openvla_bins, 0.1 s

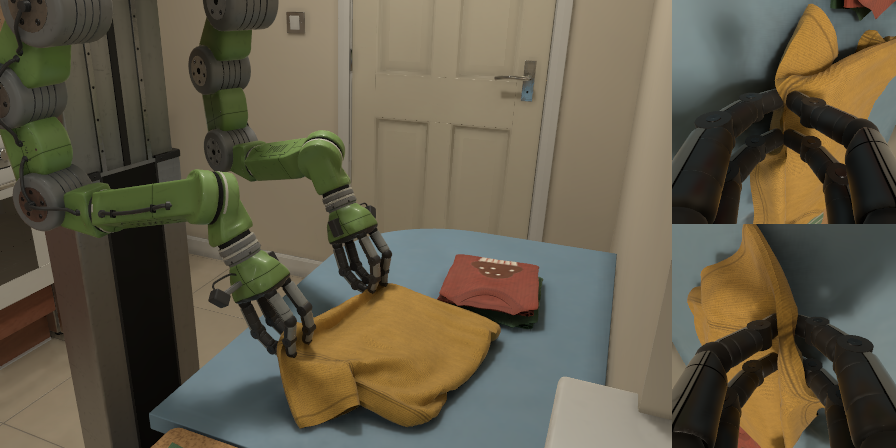R -65 180 930, 48 87 12, -72 31 62, 0, tips 19 -5 148, 18 8 149, -18 6 148, -18 -10 148. L 68 108 1119, 38 93 -2, 72 -31 -62, 0, tips 18 8 147, 18 -7 148, -18 -6 147, -18 6 148. Base. Camera 574, 0 -93 -36

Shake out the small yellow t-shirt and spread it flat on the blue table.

122 131 134 128 127 130 0 128 128 128 128 128 128 128 128 128 128 128 128 122 131 134 129 127 130 0 128 128 128 128 128 128 128 128 128 128 128 128 128 128 128
